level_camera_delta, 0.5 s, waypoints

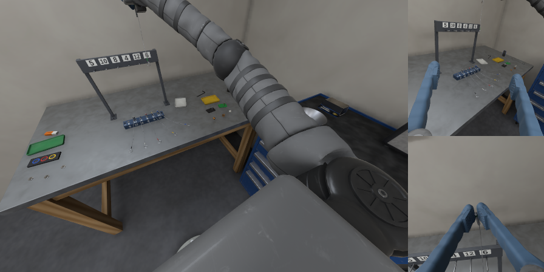R -289 38 784, -45 21 87, 89 0 47, 4. L -530 244 169, 34 9 94, 94 0 -34, 124. Camera 566, 0 73 68, 100 0 0

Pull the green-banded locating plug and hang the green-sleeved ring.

R492501536500500500496
